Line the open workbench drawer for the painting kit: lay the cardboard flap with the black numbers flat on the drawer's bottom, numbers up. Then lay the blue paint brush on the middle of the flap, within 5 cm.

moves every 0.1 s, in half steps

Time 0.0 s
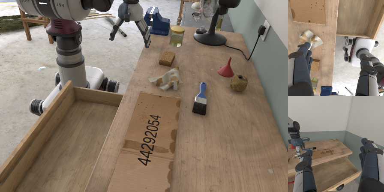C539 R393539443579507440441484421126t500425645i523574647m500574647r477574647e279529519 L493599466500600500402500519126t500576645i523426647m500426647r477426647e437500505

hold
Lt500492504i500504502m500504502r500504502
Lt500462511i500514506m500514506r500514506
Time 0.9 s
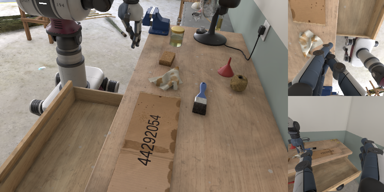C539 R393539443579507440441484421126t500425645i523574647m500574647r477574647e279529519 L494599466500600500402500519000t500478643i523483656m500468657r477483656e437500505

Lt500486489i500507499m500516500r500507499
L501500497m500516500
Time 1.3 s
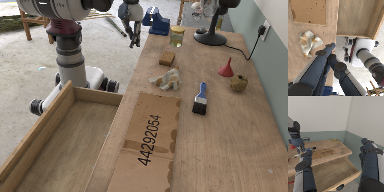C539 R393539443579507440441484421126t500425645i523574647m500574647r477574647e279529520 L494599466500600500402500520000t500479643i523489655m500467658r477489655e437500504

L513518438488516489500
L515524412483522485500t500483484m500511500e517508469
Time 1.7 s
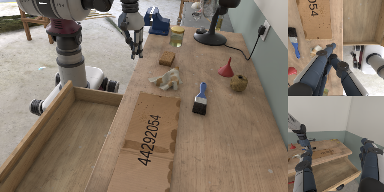C539 R393539443579507439441484421126t500425645i523574647m500574647r477574647e279529520 L497604448509599488407513534000t500480642i523491655m500467658r477491655e441502497

L504536351468532478500t500483483m500510500e532518448
L495536338463532475500t500488487m500509500e537522445
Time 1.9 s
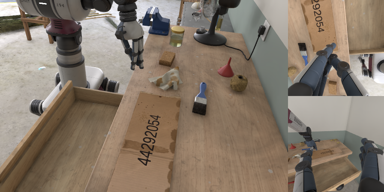C539 R393539443579507439441484421126t500425645i523574647m500574647r477574647e279529520 L497606436513597479411521541000t500479641i523491655m500467658r477491655e444504491

L486536332462530473500e542528442
L480532334459524472500m500509500e547534441
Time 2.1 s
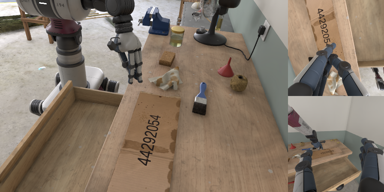C539 R393539443579507439441484421126t500425645i523574647m500574647r477574647e279529520 L496611414520590462421538548000t500480641i523491655m500467658r477491655e447507485

L477528341459516472500
L479524357461508471500m500508500e558542443
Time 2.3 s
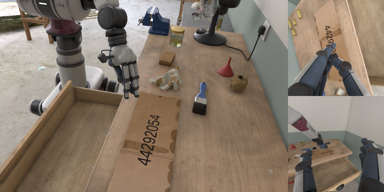C539 R393539443579507439441484421126t500425645i523574647m500574647r477574647e279529520 L494614397526582449428551546000t500480640i523491655m500467658r477491655e451512478

L483518378463498472500t500488489e567544446
L494518404470488474500m500507500e570548449
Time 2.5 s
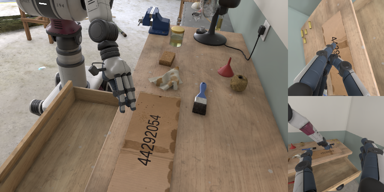C539 R393539443579507439441484421126t500425645i523574647m500574647r477574647e279529520 L492616384533572439434564539000t500480640i523491655m500467658r477491655e456517471

L504516429479478476500t500489490e567552453
L515518455487470477500e562556457
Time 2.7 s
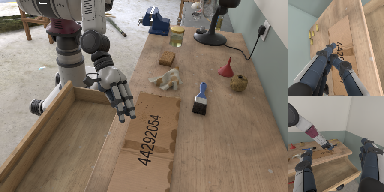C539 R393539443579507439441484421126t500425645i523574647m500574647r477574647e279529520 L492618376544563436437572529000t500480640i523491655m500467658r477491655e462522466

L524522481496466481500t500490490m500506500e554556462
L528524502503462483500t500489490e545556466
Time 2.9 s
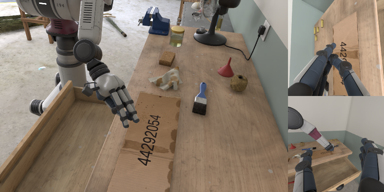C539 R393539443579507439441484421126t500425645i523574647m500574647r477574647e279529520 L495620373556559442439577520000t500480640i523491655m500467658r477491655e468528462

L529526521511462488500t500490491m500506499e541550474
L527524532518464490500t500488490m500506499e537546479
